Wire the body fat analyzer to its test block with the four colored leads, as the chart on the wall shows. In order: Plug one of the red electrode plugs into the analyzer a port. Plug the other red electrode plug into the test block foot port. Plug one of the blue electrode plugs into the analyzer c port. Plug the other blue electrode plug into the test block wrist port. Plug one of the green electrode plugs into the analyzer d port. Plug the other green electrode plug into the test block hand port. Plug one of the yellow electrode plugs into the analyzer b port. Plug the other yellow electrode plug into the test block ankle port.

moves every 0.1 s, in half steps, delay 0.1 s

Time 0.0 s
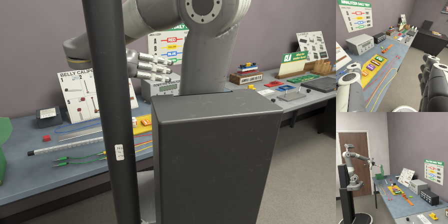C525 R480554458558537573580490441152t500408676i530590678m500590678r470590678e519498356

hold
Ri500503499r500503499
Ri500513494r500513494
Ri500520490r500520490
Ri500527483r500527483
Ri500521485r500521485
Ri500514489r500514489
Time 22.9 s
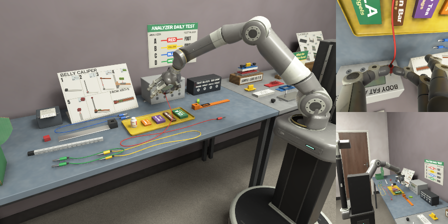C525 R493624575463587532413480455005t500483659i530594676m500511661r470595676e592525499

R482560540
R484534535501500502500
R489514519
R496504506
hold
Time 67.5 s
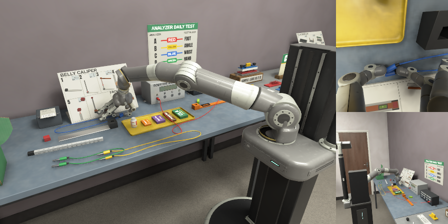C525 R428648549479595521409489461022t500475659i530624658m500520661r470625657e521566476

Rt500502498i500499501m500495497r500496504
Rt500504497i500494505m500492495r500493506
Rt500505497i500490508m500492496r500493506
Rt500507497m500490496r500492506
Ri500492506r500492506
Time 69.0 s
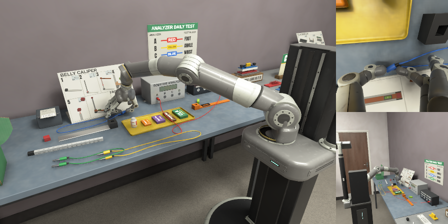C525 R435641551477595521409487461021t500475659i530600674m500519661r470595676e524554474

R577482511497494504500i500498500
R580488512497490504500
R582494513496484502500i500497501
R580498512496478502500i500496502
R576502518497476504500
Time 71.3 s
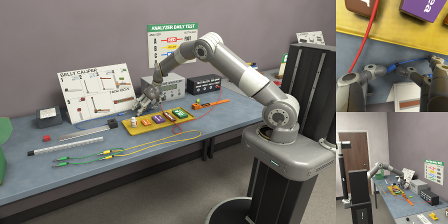C525 R468648569468594508427481434022t500475658i530603672m500520660r470603672e542540492

Rm500505500r500515489
Ri500509492m500503500r500510492
Ri500504497
hold
hold
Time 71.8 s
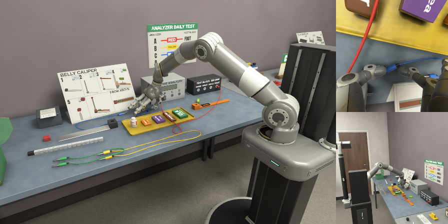C525 R468648569468594508427481434027t500474657i530626656m500524660r470624657e542540492

hold
R500492500500504500500e496498491
R499476498499510498500t500499501e494492478
R499470494500526496500
R498478492502548495500
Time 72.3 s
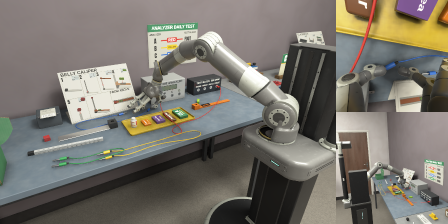C525 R468645569470595510423482439027t500474658i530625657m500524660r470625657e542539490

R497490490504560494500
R497494488504564494500t500501499
R497494488507564496500
R497494488510564497500t500501500
R499492489511560499500e456534433
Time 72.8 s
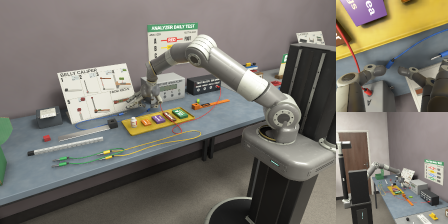C525 R468642567484595527401486491027t500474658i530625657m500524660r470625657e532540474

R498494492510552502500e465534442
R498498492508536503500
R498500496504516500500
hold
hold
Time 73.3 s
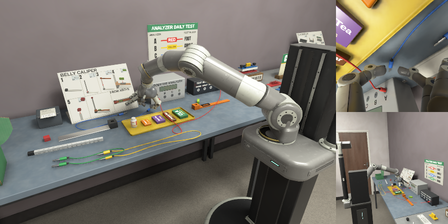C525 R467641566494593537404484524027t500474658i530625657m500524660r470625657e525547462

hold
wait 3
R501512506500498500500
R499522512500496500500
R496526511
R498522505
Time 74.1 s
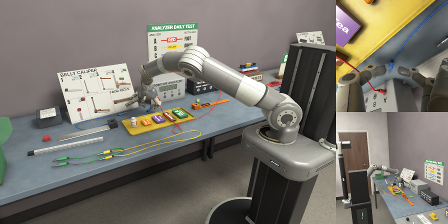C525 R467643567494593537404485522027t500474658i530625657m500524660r470625657e524549463

R500518504
R500514504
R499508503
hold
hold
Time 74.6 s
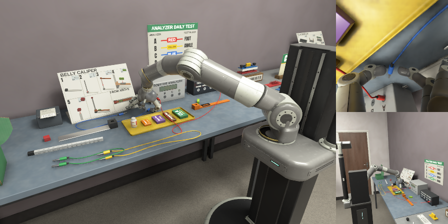C525 R467648568493593537404484522027t500474658i530625657m500524660r470625657e523551465

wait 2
Rt500505500m500495500
hold
Rm500495500
Rt500503500m500495500
Rt500503500m500495500
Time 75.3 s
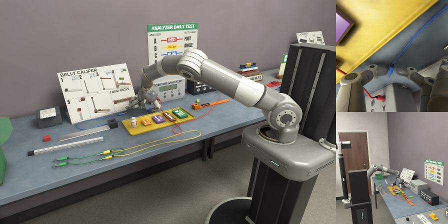C525 R467648568493593537404484522016t500479658i530625657m500518660r470625657e523551465

Rm500495500
Rt500504499m500495500
Rt500504499m500495500
Rt500504500m500495500
Rt500499500m500499500
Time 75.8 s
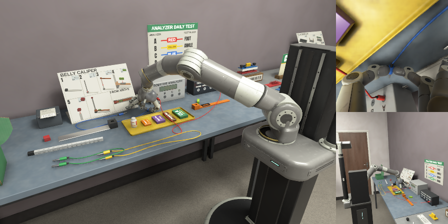C525 R467648568493593537404484522007t500482658i530625657m500513660r470625657e523551465

Rt500504497i500498502m500491495r500497503
Rt500509494i500494505m500483489r500493506
Rt500514491i500491508m500478485r500493506
Ri500492507r500492506
Rt500516490i500492506m500477484r500492506
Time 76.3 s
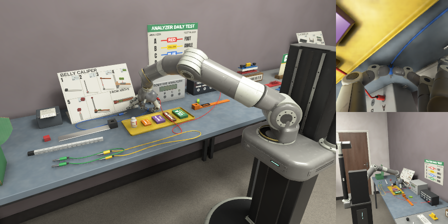C525 R467648568493593537404484522006t500482659i530617664m500511660r470619662e523551465

R500502500i500492506m500477485r500492506
Rr500492505
Ri500498501r500492505
Rr500492505
R502496499r500492505
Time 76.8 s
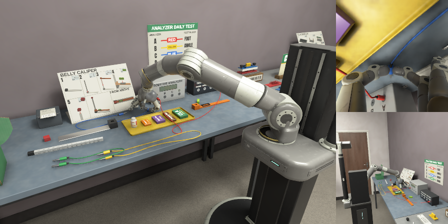C525 R467648568493593537404484522006t500482659i530608670m500511660r470609669e523551465

R501488497i500497502r500492505
R502476495i500495503r500492504
R505464491
R518454491501496502500i500498501r500496502
R539444490500490509500i500498501r500496502
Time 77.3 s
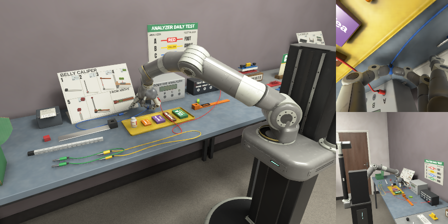C525 R468642567493593537404484521006t500482659i530603673m500511660r470598675e525548464

R560442491500484513500e558410483
R579452493502480517500e574404493
R587464495502476517500i500498501r500499500e594400514
R600466504503474514500e609406531
R609466513504472509500
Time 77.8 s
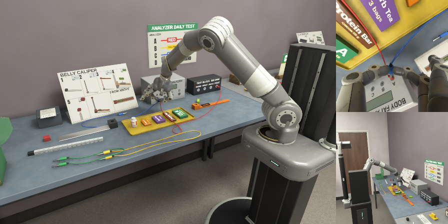C525 R487629565473590535405470503006t500482659i530601674m500511660r470594677e543524462

R612468519505472502500
R612468528505472497500
R607466537505472493500
R598462545506472490500
R561456561506472490500
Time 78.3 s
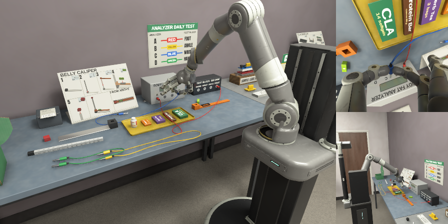C525 R517620573464588532407471475006t500482659i530601674m500511660r470594676e570508471

R521452574507472492500
R491460571507476492500
R478468560506484495500
R483480533504492498500
hold
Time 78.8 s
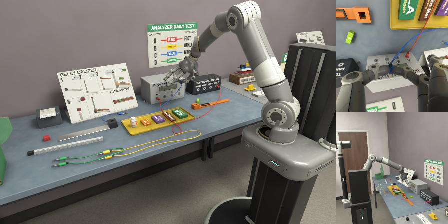C525 R519609590463588530414480454006t500482659i530601674m500511660r470594676e572511481

hold
hold
hold
hold
R500502500t500517488i500498500m500478486
R500522500497500499500
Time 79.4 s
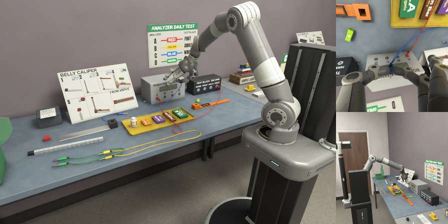C525 R519609590463588530414479454006t500482659i530600674m500511660r470594676e572511482

R499548498494500496500i500498501
R497578499491500495500i500496502e469530528
R496596502488500495500e464540540
R490596516491498495500e463550552
R483586533494500496500
